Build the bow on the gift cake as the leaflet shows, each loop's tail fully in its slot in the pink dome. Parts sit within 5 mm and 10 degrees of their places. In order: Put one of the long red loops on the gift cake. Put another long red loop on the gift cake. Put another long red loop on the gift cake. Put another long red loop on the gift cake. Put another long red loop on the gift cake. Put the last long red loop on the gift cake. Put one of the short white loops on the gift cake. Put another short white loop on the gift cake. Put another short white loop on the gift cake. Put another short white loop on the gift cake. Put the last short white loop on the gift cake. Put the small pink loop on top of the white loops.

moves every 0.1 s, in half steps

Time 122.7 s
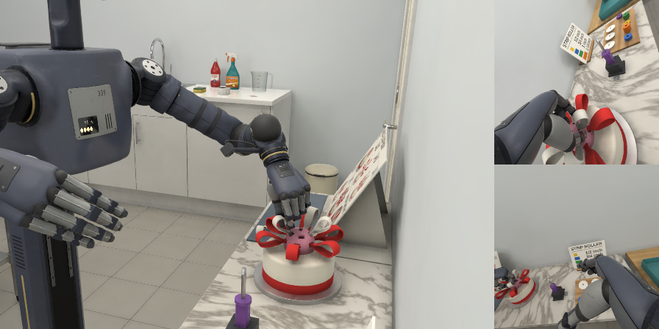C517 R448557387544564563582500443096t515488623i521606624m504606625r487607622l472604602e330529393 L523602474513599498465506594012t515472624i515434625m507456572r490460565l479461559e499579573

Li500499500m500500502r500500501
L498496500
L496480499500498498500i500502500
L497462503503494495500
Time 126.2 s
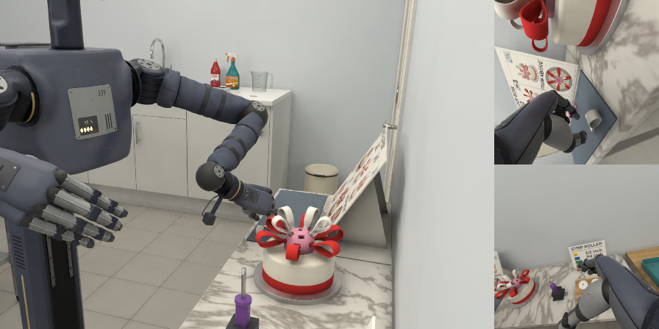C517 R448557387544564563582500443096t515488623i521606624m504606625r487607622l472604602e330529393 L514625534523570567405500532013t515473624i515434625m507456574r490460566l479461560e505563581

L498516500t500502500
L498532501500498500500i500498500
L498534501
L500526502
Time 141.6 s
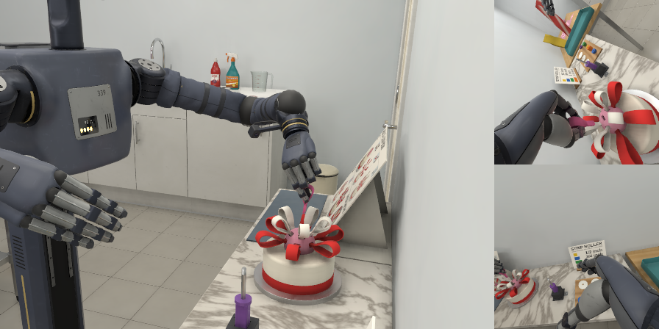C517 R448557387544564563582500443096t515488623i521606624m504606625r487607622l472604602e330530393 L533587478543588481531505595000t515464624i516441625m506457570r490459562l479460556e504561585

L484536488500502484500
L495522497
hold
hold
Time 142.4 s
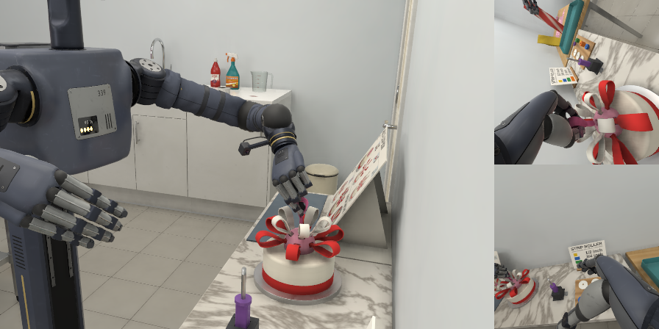C517 R448557387544564563582500443096t515488623i521606624m504606625r487607622l472604602e330530393 L531593477551584481532502595000t515464624i516441625m506457570r490459562l479460556e503564585

L500516500500500498500
L500518500
L500518500
L500520502
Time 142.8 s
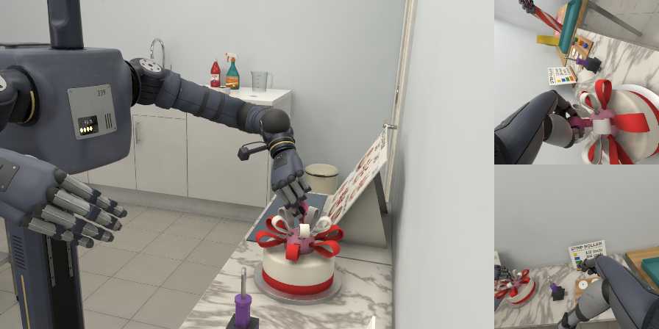C517 R448557387544564563582500443096t515488623i521606624m504606625r487607622l472604602e330530393 L531596476552583481532502595000t514463624i516441625m506457570r490459562l479460556e503565585

L501524502
L502510499
L500504500
hold
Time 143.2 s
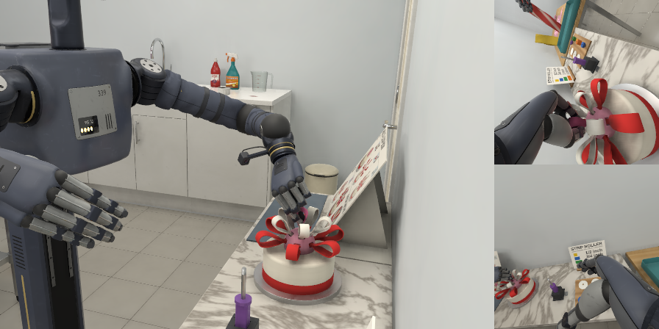C517 R448557387544564563582500443096t515488623i521606624m504606625r487607622l472604602e330530393 L531599477552584481532502595000t515463624i516441625m506457570r490459562l479460556e502566585

hold
Lr500500499
Lt500499500i500500499m500500501r499500500
Lt500505500i499496500m500500502r500500502l500500502
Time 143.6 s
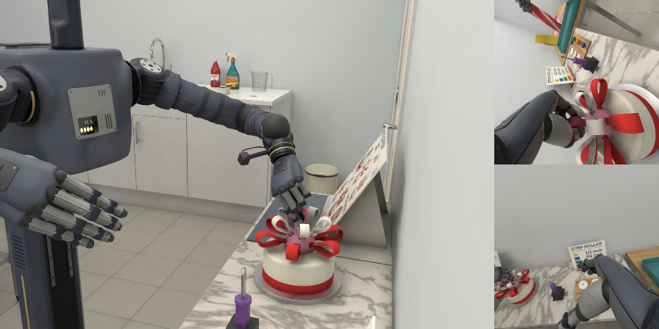C517 R448557387544564563582500443096t515488623i521606624m504606625r487607622l472604602e330530393 L531599477551584481532502595000t515463624i516441625m506457570r490459562l479460556e502566585

Lt500508500i499494500m500501503r500501503
Lt500509500i499494500m500500502r500501503
Li499495500m500500502r500500502l500500502
Lt500502500i499496500
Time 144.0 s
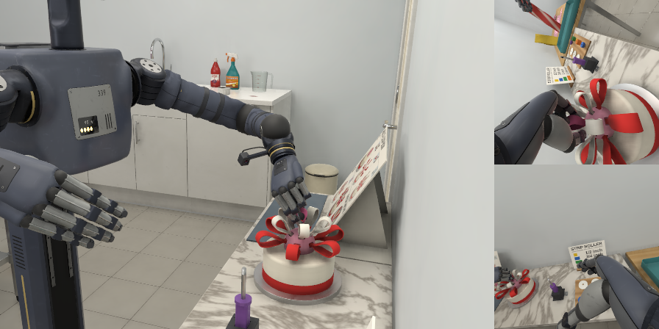C517 R448557387544564563582500443096t515488623i521606624m504606625r487607622l472604602e330530393 L531599477551584481532501595011t515472624i515435625m506457573r490460565l479460558e502566585

Lm500500501
L500496500i500500501
L496478499
L494458499i500501500e509478498
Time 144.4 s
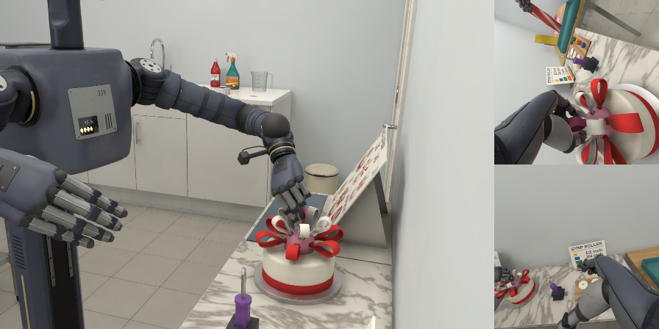C517 R448557387544564563582500443096t515488623i521606624m504606625r487607622l472604602e330530393 L531597477551584481532501595012t515472624i515433626m506457574r490460566l479460559e502565585

L499430496e514466493
L501412496
L483410512
L459422534
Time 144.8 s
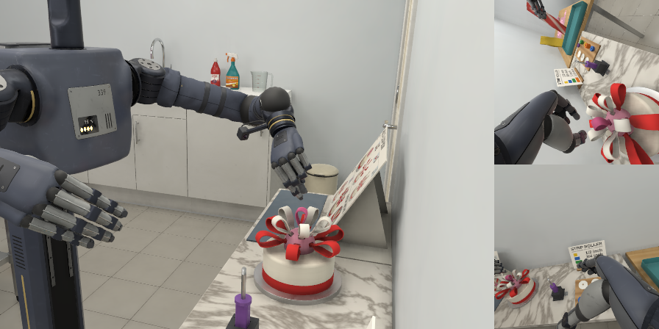C517 R448557387544564563582500443096t515488623i521606624m504606625r487607622l472604602e330530393 L529581477552584481532501595011t515472624i515434625m506457574r490460566l479460559e505558584

L437452557
L424484568
L422504568
L430510560
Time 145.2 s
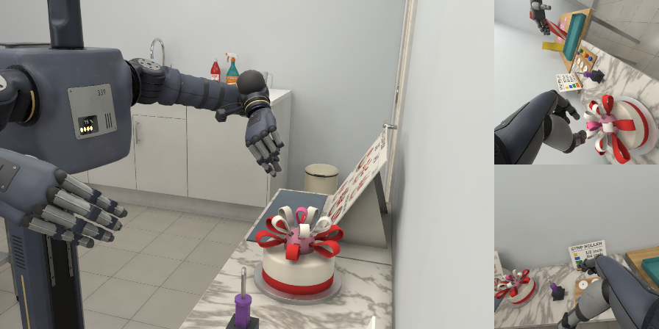C517 R448557387544564563582500443096t515488623i521606624m504606625r487607622l472604602e330530393 L514575490552583481532502595011t515472624i515434625m506457574r490460566l479460559e501554597

L448510545
L464506531
L480504516
hold
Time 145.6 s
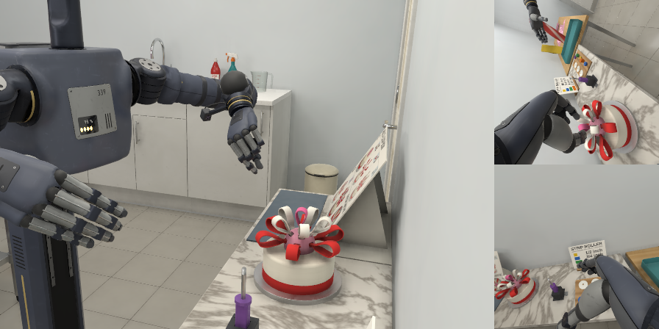C517 R448557387544564563582500443096t515488623i521606624m504606625r487607622l472604602e330530393 L506576497552583481532501595011t515472624i515434625m506457574r490460566l479460559e496553605

hold
hold
hold
hold
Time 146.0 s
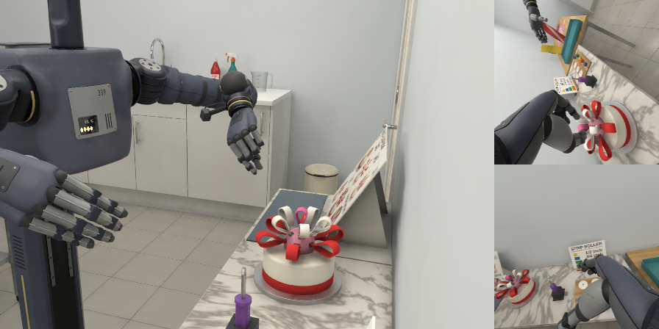C517 R448557387544564563582500443096t515488623i521606624m504606625r487607622l472604602e330530393 L506576497551584481532501595011t515472624i515434625m506457574r490460566l479460559e496553605

hold
hold
hold
hold
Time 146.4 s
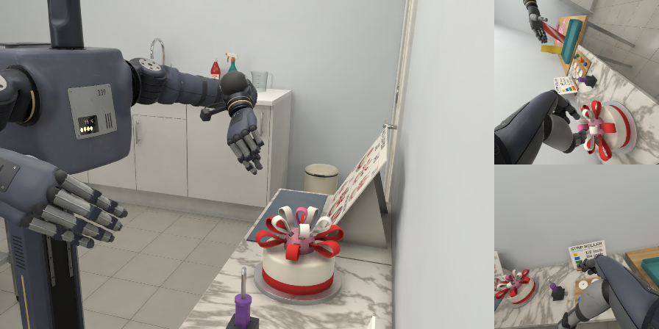C517 R448557387544564563582500443096t515488623i521606624m504606625r487607622l472604602e330530393 L506576497551584481532501595011t515472624i515434625m506457574r490460566l479460559e496553605

hold
hold
hold
hold
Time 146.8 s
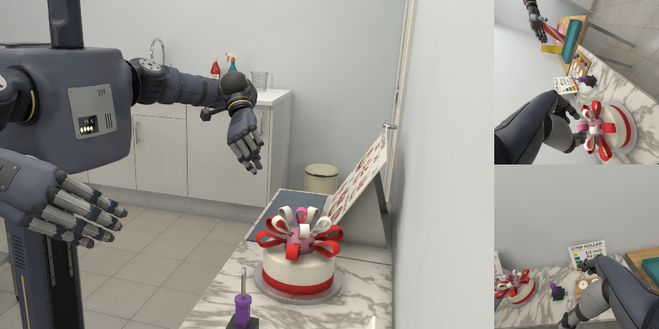C517 R448557387544564563582500443096t515488623i521606624m504606625r487607622l472604602e330530393 L506576497551584481532501595011t515472624i515434625m506457574r490460566l479460559e496553605

done
